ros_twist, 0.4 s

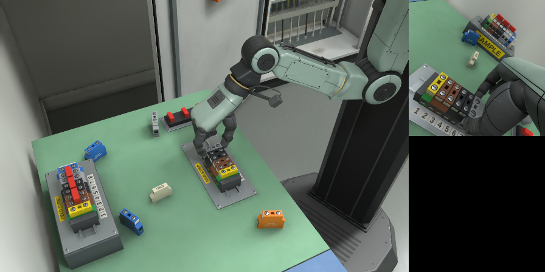R 471 -219 61, -1 -1 -100, 93 -36 -1, 25, tips 20 26 149, 21 85 150, 8 54 76, -14 52 68. Base. Camera 975 228 794, -51 -48 -72, -69 73 0

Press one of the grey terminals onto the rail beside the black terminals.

twist: {linear: {x: -0.002, y: -0.001, z: 0.045}, angular: {x: 0.00, y: -0.01, z: -0.02}}
gripper: {position: 0.029}
thumb: {thumb_x: 0.000, thumb_y: -0.014, thumb_z: -0.001}
index: {index_x: -0.002, index_y: 0.011, index_z: 0.001}
middle: {middle_x: 0.000, middle_y: 0.000, middle_z: 0.000}
ring: {ring_x: 0.000, ring_y: 0.000, ring_z: 0.000}
cmd_vel: {linear: {x: 0.000, y: 0.000}, angular: {z: 0.000}}
